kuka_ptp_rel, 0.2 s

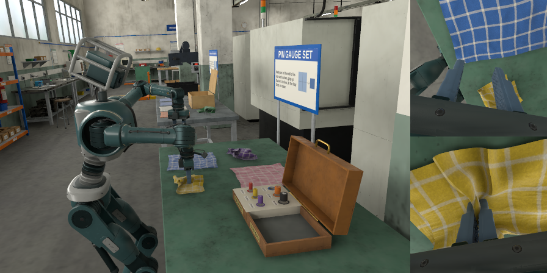R joints 88 13 -108 100 -96 72 -92, 385 4 21, 0 1 -100, 1 -100 -1, 3. L joints 130 63 -121 121 -73 86 -67, 371 274 208, 0 1 -100, 87 -50 -1, 40. Torso joints 366. Base. Camera 276 -1463 634, 13 96 -26, 99 -15 -5

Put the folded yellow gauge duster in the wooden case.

R: PTP_REL {A1 1.00, A2 0.29, A3 0.85, A4 0.67, A5 1.03, A6 0.92, A7 0.02}
R: GRIP(0.0)
